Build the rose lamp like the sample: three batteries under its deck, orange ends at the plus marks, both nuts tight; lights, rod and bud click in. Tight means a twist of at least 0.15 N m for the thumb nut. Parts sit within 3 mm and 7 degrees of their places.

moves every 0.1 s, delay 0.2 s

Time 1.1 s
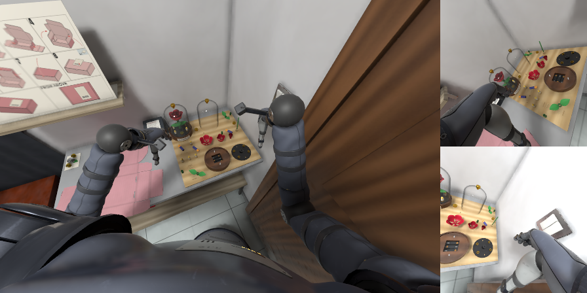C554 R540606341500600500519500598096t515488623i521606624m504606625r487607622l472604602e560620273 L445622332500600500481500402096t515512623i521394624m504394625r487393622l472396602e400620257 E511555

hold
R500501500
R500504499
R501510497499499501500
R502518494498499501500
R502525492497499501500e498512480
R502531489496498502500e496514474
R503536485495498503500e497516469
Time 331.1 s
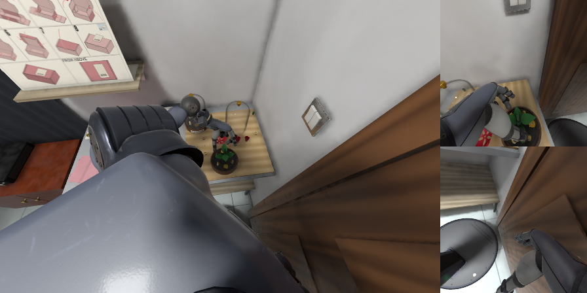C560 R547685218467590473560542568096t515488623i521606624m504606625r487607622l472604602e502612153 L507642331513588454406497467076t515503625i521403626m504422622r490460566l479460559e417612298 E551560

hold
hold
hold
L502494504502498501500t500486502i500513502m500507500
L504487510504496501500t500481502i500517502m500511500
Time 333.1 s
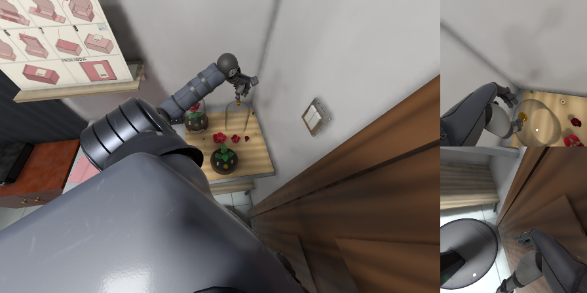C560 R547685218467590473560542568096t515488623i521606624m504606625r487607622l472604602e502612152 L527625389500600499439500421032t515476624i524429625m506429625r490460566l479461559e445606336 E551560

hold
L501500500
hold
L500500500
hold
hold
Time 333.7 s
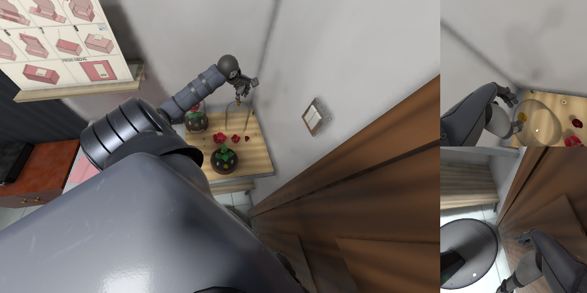C560 R547685218467590473560542568096t515488623i521606624m504606625r487607622l472604602e502612153 L527626389500600500439500420034t515477625i524428625m506429625r490460566l479461560e446607336 E551560

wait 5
L498506499
L496512499500500501500
L496515499
L498516499
L499515499
L500512500
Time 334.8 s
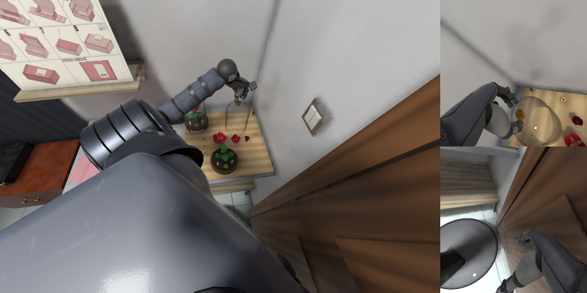C560 R547685218467590473560542568096t515488623i521606624m504606625r487607622l472604602e502612153 L526630389499600500439500420034t515477625i524428625m506429625r490460566l479461560e444608334 E551560

L500508500
L500504500
L500502500
hold
hold
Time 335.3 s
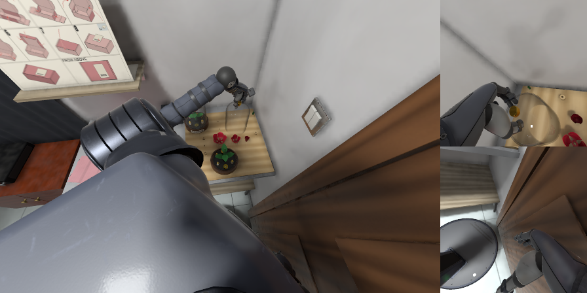C560 R547685218467590473560542568096t515488623i521606624m504606625r487607622l472604602e502612153 L526635389499600500439500420034t515477625i524428625m506429625r490460566l479461560e443609332 E551560

L500499500t500495500i500504500m500504500
Lt500494500m500505500
Lt500494500i500505500m500505500
Lt500495500i500505500m500505500
Lt500496500i500505500m500505500
Lt500496500i500505500m500505500
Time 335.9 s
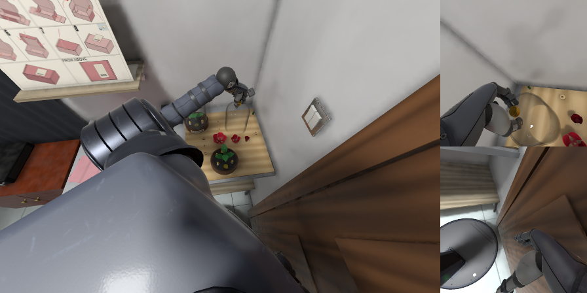C560 R547685218467590473560542568096t515488623i521606624m504606625r487607622l472604602e502612153 L526636389499600500439500420025t515472625i524432625m506433625r490460566l479461560e443609332 E551560

Lt500501500i500505500m500505500
Lt500497499i500501500m500501499
Lt500490497i499503499m500503498r500500498l500500498
Lt501483495i499505498m500505497r500500497l501500497
Lt501483495i499507498m500507497
Lm500508497r500500497l501499497
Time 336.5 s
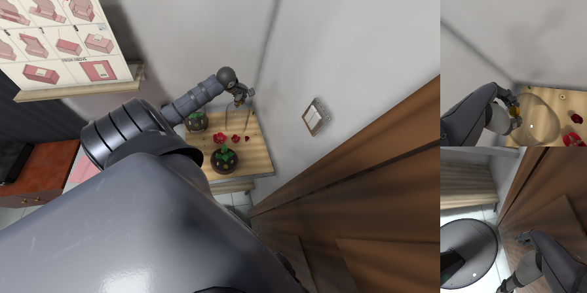C560 R547685218467590473560542568096t515488623i521606624m504606625r487607622l472604602e502612153 L526636389499600500439500420016t515469624i524437626m506438625r490460565l478461559e443609332 E551560

Li499508497r500500497
Ll500500498
Lr500500497l500500498
hold
L500496500i499506498r500499497l500499498
L501492500
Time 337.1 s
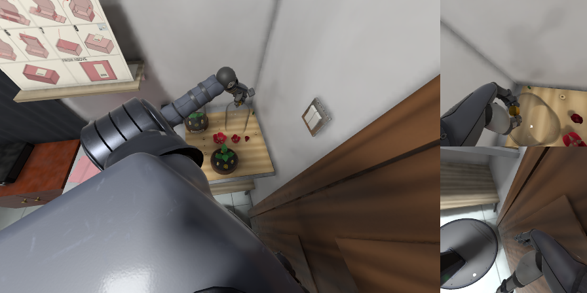C560 R547685218467590473560542568096t515488623i521606624m504606625r487607622l472604602e502612153 L526636389499600500439500420014t515468624i524439625m506439625r490460560l479460554e443609332 E551560

L506487500
L512487499t502485495r500499498l500499498
L516488498
L517493498
L512500498i498507498r499498499
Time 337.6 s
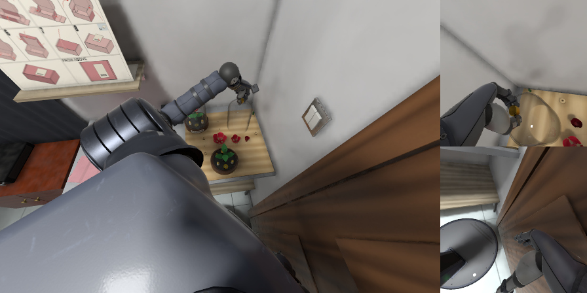C560 R547685218467590473560542568096t515488623i521606624m504606625r487607622l472604602e502612152 L529631388499600500439500420014t516467624i524438625m506438625r490459557l478459552e446609334 E551560

L505505499
L500503500
hold
hold
hold
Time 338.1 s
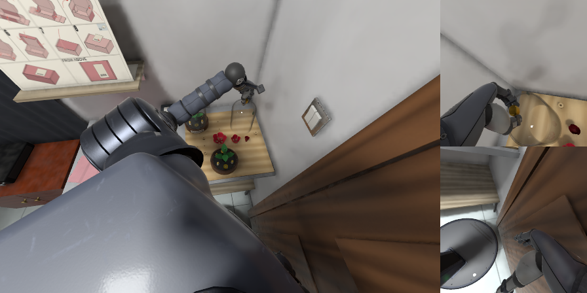C560 R547685218467590473560542568096t515488623i521606624m504606625r487607622l472604602e502612152 L533632388499600500439499420014t516467624i523438625m506438625r490457556l478458551e450609335 E551560

hold
hold
hold
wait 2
Lt500486495
hold
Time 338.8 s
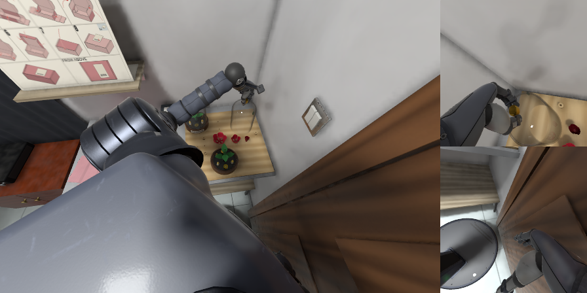C560 R547685218467590473560542568096t515488623i521606624m504606625r487607622l472604602e502612152 L533632388499600500439500420014t516467624i523438625m506438625r490457556l478458551e450609335 E551560

hold
L500502500
L500505500
L500506499
L500506499
L500505499
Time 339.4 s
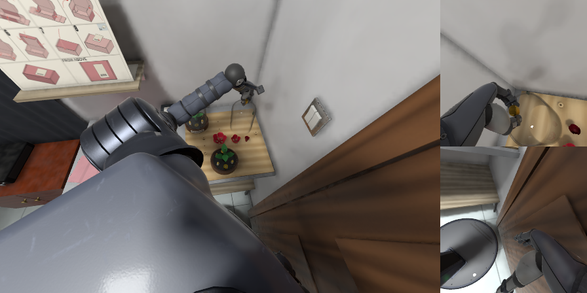C560 R547685218467590473560542568096t515488623i521606624m504606625r487607622l472604602e502612152 L533633388499600500439500420014t516467624i523438625m506438625r490457556l478458551e450610335 E551560

L500503499
L500501500
L500501500t500489497i499506498m500505498
L500501500t500496499i500502499m500502499
Lt500501500i500499500m500499500
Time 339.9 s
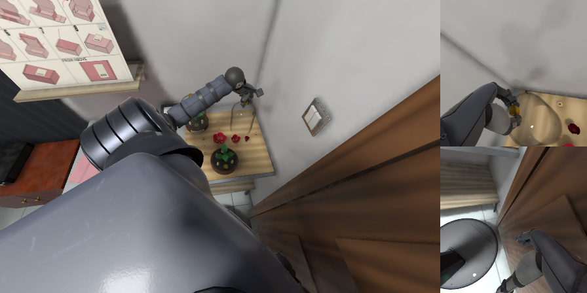C560 R547685218467590473560542568096t515488623i521606624m504606625r487607622l472604602e502612153 L533635388499600500439500421014t516467624i523438625m506439625r490457556l478458551e450611334 E551560

Lt500502500i500497500m500498500
Lt500503500i500496500m500496500
Lt500503500i500495500m500495500
Lt500507500i500494500m500492500r500502504l500502504
Lt499507499r500501504l500501503
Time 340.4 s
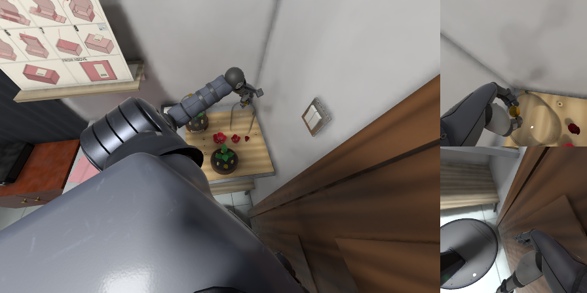C560 R547685218467590473560542568096t515488623i521606624m504606625r487607622l472604602e502612153 L533636388499600500439500420022t516471624i524434625m506436625r490457556l478458551e450611334 E551560

Lt499507499r500502507l501502506
Lt499502500l501500503
Lr500500504l500500503
Lt500498501r500500502l500500502
Lr500500502
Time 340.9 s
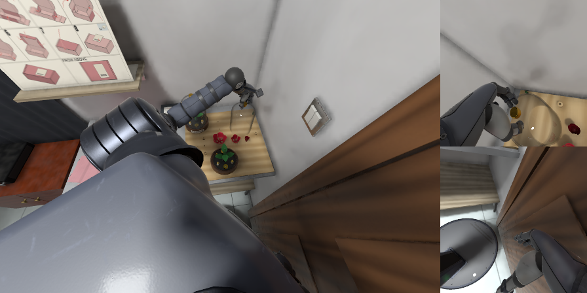C560 R547685218467590473560542568096t515488623i521606624m504606625r487607622l472604602e502612153 L533636388499600500439500420036t515479624i524429625m506429625r490460563l479460557e450611334 E551560

hold
Lr500500502l501500501
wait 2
L500494500l500501501
L500486500
L500477500
L500474499
